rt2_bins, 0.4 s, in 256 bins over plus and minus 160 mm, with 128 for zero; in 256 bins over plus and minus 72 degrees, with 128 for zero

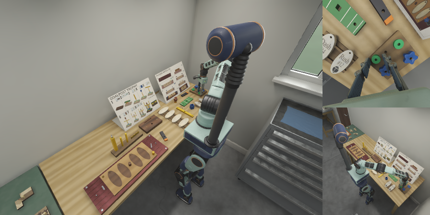R 351 -495 46, 0 0 -100, 87 -50 0, 45. Base. Camera -225 744 942, 51 -56 -65, -74 -67 0

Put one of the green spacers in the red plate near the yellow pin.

0 128 128 128 128 128 128 246 128 128 128
